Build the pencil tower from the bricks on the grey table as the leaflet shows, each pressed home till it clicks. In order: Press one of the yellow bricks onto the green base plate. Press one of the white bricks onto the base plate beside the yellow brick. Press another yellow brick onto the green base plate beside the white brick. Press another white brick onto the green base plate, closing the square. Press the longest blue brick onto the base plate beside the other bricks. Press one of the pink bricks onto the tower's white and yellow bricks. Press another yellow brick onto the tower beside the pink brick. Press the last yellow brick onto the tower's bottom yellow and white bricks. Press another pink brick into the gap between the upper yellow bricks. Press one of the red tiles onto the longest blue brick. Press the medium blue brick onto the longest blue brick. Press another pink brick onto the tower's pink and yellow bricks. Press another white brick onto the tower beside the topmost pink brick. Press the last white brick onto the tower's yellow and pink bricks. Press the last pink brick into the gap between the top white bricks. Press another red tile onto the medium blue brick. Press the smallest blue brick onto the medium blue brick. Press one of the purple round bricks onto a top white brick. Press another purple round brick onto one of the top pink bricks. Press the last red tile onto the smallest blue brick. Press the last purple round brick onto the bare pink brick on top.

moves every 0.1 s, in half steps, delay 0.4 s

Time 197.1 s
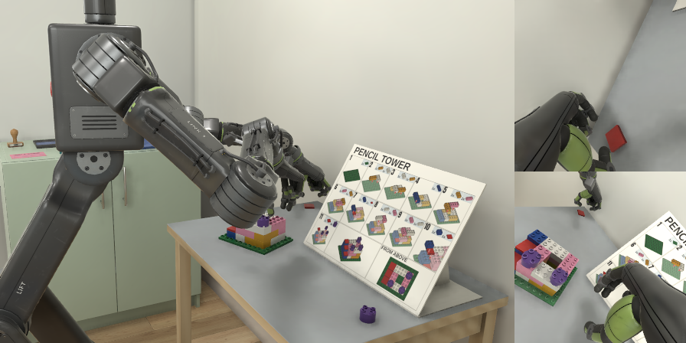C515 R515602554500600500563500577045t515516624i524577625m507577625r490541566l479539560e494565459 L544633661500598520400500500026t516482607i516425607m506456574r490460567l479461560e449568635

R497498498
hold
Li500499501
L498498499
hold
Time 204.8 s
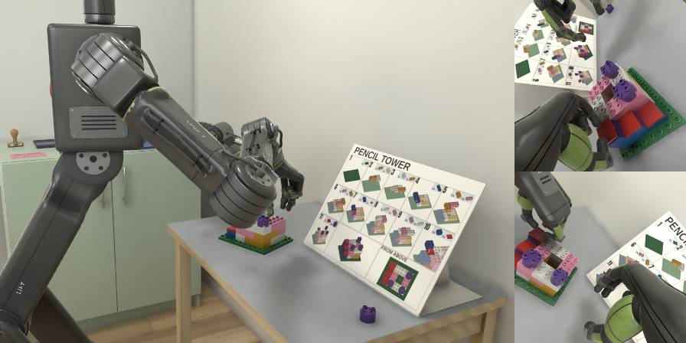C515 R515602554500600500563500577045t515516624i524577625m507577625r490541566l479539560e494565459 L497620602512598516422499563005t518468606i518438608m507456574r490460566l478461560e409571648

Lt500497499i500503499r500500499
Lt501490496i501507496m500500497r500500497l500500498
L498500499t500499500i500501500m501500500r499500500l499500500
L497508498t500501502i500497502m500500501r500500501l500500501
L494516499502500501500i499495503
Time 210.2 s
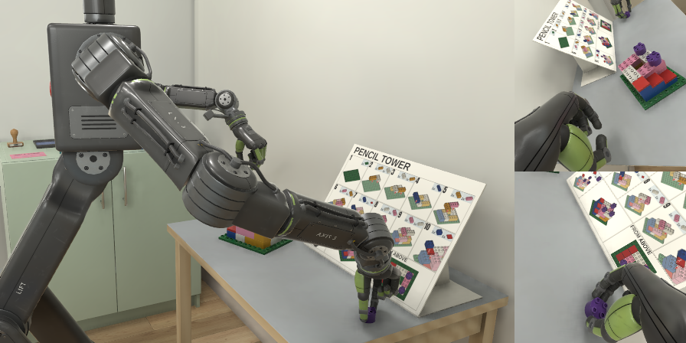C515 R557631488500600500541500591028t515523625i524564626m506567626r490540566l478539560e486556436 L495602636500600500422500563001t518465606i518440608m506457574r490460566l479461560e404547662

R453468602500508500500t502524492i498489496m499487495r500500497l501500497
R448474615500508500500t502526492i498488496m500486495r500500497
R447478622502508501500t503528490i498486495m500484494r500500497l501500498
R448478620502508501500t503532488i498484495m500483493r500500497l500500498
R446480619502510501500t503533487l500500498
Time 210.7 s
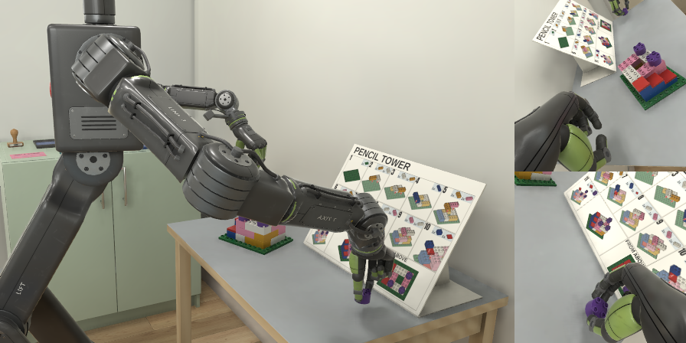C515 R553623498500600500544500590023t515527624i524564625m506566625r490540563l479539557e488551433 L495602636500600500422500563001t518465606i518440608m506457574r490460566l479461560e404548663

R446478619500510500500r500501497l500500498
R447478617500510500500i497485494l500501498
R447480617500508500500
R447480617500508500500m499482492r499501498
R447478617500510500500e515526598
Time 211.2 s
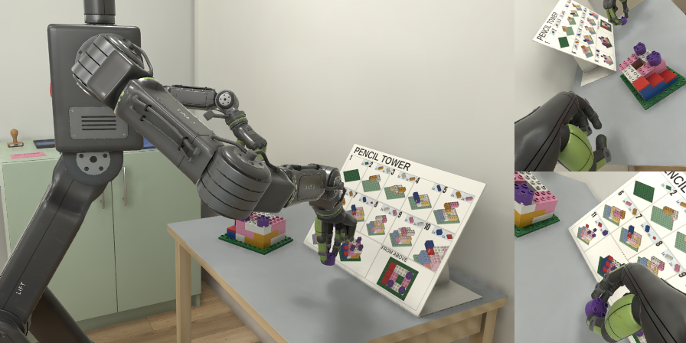C515 R539617531500600500551500586022t515527624i524563625m506566625r490540559l479539554e493557445 L495602636500600500422500563001t518465606i518440608m506457574r490460566l479461560e404548663

R447478617500510500500r500501499l500501499e511520605
R449480614501508498500e505518609
R453484602500508500500e497514602
R461488584500506500500e493508588
R475502552501504498500e492508555
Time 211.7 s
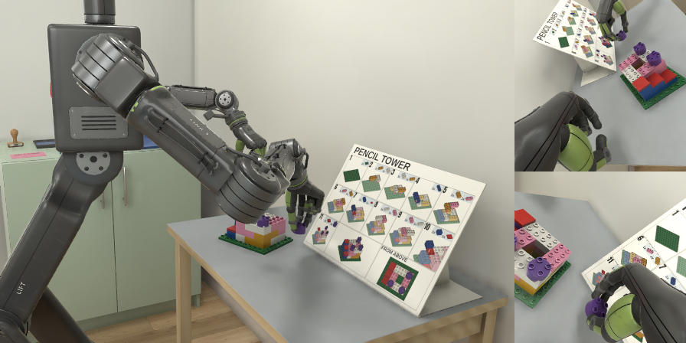C515 R525612563500600500558501581022t515527624i524563625m506566625r490542557l479540552e497565471 L495602636500600500422500563001t518465606i518440608m506457574r490460566l479461560e404547663

R487518523
R495516504
R497504498502500501500
hold
R498498499
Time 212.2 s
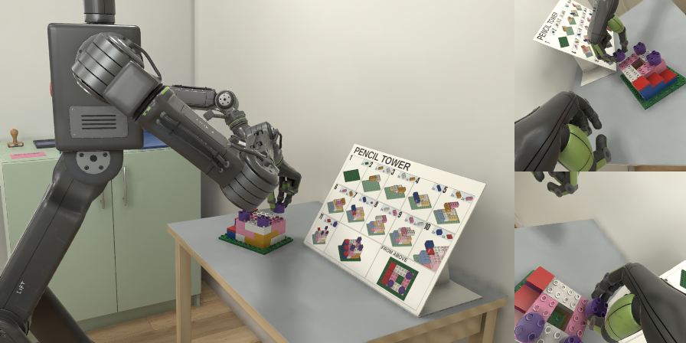C515 R516611585500600500563500578022t515527624i524563625m506566625r490542556l478541551e496568489 L495602637500600500422500563001t518465606i518440608m506457574r490460566l479461560e404548663

hold
R500504500501498498500
R500510500500498496500
R501508498
hold
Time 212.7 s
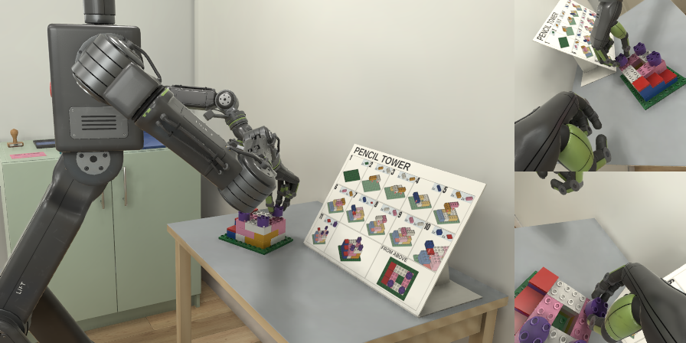C515 R515612586500600500563500578022t515527624i524563625m506566625r490542556l478541551e495569490 L495602636500600500422500563001t518465606i518440608m506457574r490460566l479461560e404548663

hold
hold
R498502499
R498506496
R498512496498500499500
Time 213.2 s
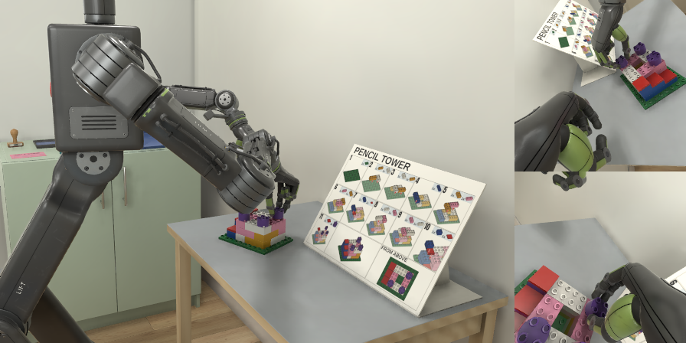C515 R516614586502600500562499578022t515527624i524563625m506566625r490542556l478541551e495569490 L495602636500600500422500563001t518465606i518440608m506457574r490460566l479461560e404548663

R499518495
R498524492497500501500
R499528490
R499524490
R499524490496502502500
hold
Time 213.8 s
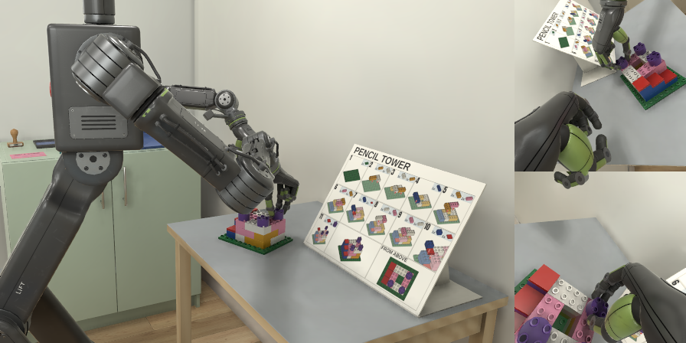C515 R516616586502600500562499578022t515527624i524562625m506566625r490542556l478541551e494570490 L495602636500600500422500563001t518465606i518440608m506456574r490460566l479461560e404548662

hold
R499512495499502502500t502518495i499492498m500491497 Lt499513500i498488499
R499502497t500501500i500500501m500499500 Lt498521505i497477506
R498500499t500498500i500502500m500502500 Lt498521513i496471517
R498498499t500497500i500504500m500504500 Lt499527516i499466514
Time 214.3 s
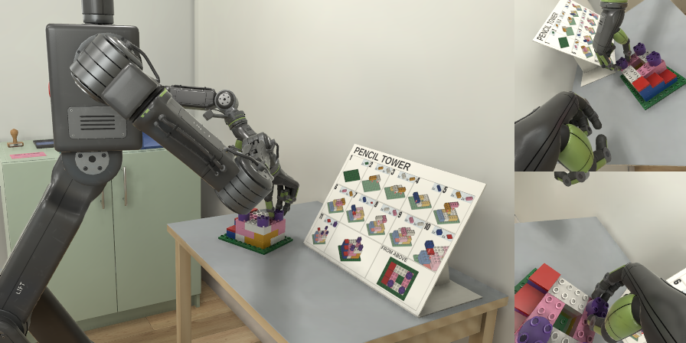C515 R516616586502600500562499578022t515527624i524562624m506566625r490542556l478541551e494570490 L495602636500600500422500563001t518465606i518440608m506456574r490460566l479461560e404548662

Rt500491500i500512500m500511500r500499502l500499501 Lt500527511
R498492496t500490500i500513500m500511500l501497503
R498476496t500494500m500506500r500499506l500499505
R500460488t500497500i500505500m500503500r500499504l500499504 Lt499504499
R504458452502500501500t500488500i500514500m500513500l500499503e518484457
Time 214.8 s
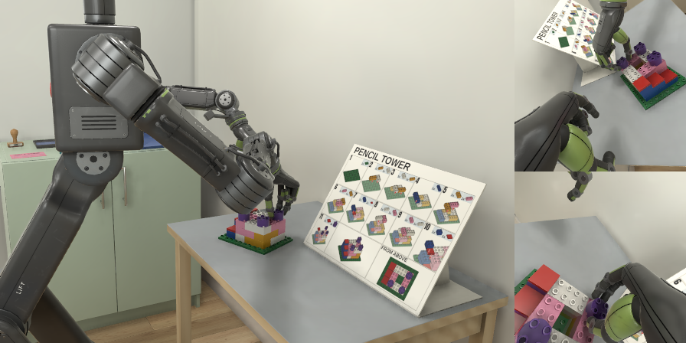C515 R516616586501600499563500578030t515523624i524566625m506569625r490542556l478541551e494570491 L495602636500600500422500563053t516497623i514400624m506456574r490460566l479461560e404548663

R509462411t500476500i500525501m500525501r500500502l501500502e515484417
R512472382t500476498i500525499m500525500l501500502e507484391
R511480372r500500502
R513484369499500502500r500500502l500500502
R512486371
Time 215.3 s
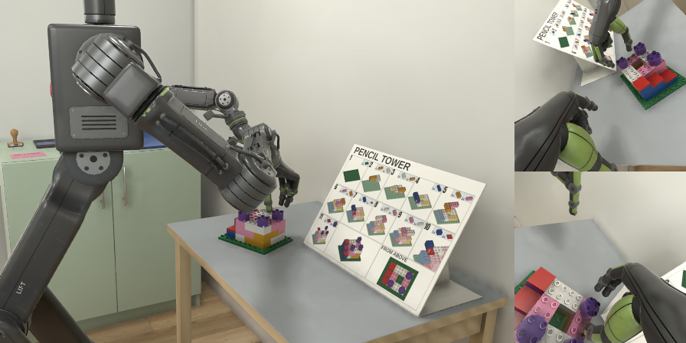C515 R517608577501600500563499578074t515503625i524592626m506591626r490540562l479538557e497567481 L495602637500600500422500563072t515512623i515395624m506456574r490460566l479461560e404547663

R513486376t501499500r500500502
R511486389501500503500t500499500
R507488414
R505492443
R502496471
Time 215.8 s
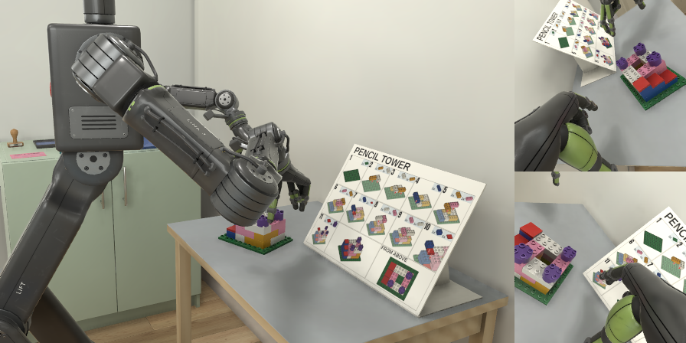C515 R520604546501600500563500578096t515488623i524606624m506606625r491540565l479539559e492561448 L495602636500600500422500563072t515512623i515395624m506456574r490460566l479461560e404547662

hold
hold
hold
hold
hold
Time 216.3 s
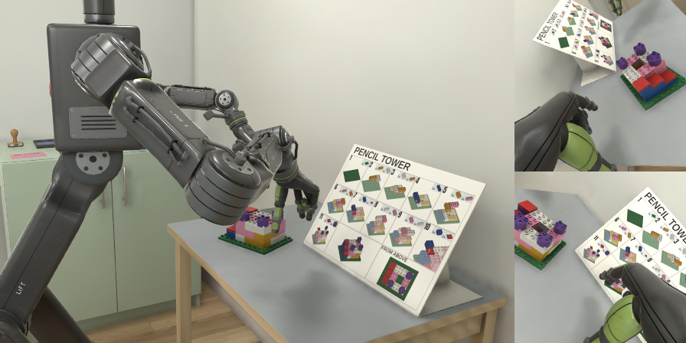C515 R521602530500600500563500578096t515487623i524606624m506606625r491540566l479539560e487555436 L495602636500600500422500563072t515512623i515395624m506456574r490460566l479461560e404548662

R498500496
L498496496
hold
hold
hold
hold
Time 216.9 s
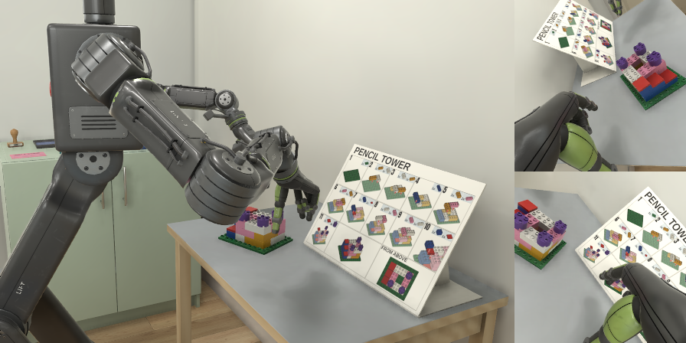C515 R521602530500600500563500578096t515487623i524606624m506606625r491540566l479539560e487555436 L495602636500600500422500563072t515512623i515395624m506456574r490460566l479461560e404547663

hold
hold
hold
hold
hold
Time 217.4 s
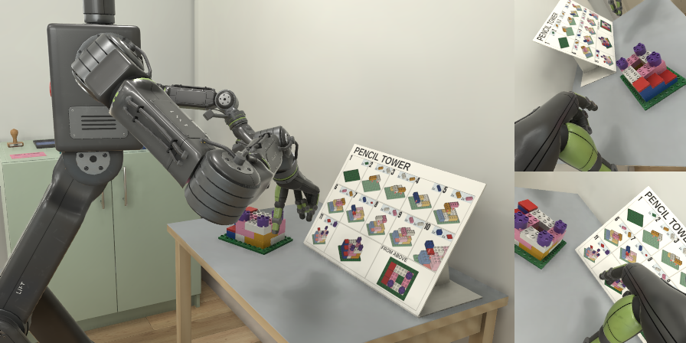C515 R521602530500600500563500578096t515487623i524606624m506606625r491540566l479539560e487555436 L495602636500600500422500563072t515512623i515395624m506456574r490460566l479461560e404547663

hold
hold
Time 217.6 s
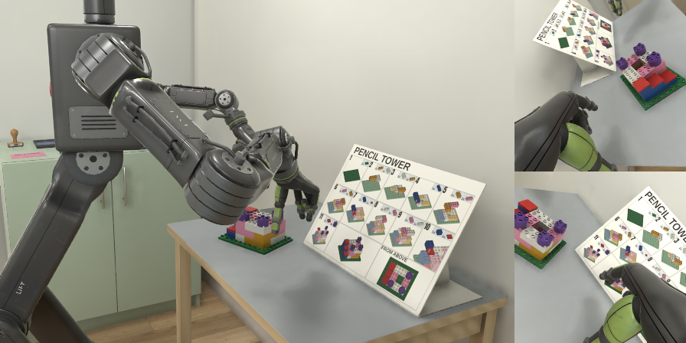C515 R521602530500600500563500578096t515487623i524606624m506606625r491540566l479539560e487555436 L495602636500600500422500563072t515512623i515395624m506456574r490460566l479461560e404547663

hold
hold
hold
hold
hold
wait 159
done
